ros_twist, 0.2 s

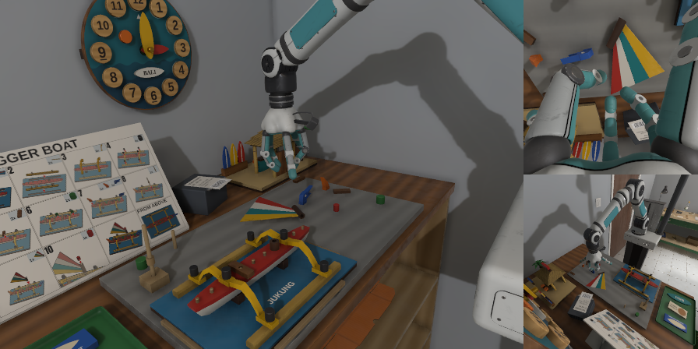R 657 -76 141, -1 0 -100, 86 50 0, 29, tips 0 -23 147, 111 -36 131, 13 18 147, -13 18 147, -111 -36 131. Base. Camera 119 589 432, 64 -69 -35, -75 -66 -6

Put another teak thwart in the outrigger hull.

twist: {linear: {x: 0.107, y: -0.212, z: 0.001}, angular: {x: 0.03, y: -0.03, z: -0.75}}
gripper: {position: 0.028}
thumb: {thumb_x: 0.000, thumb_y: 0.000, thumb_z: 0.000}
index: {index_x: 0.000, index_y: 0.000, index_z: 0.000}
middle: {middle_x: 0.000, middle_y: 0.000, middle_z: 0.000}
ring: {ring_x: 0.000, ring_y: 0.000, ring_z: 0.000}
little: {little_x: 0.000, little_y: 0.000, little_z: 0.000}
cmd_vel: {linear: {x: 0.000, y: 0.000}, angular: {z: 0.00}}
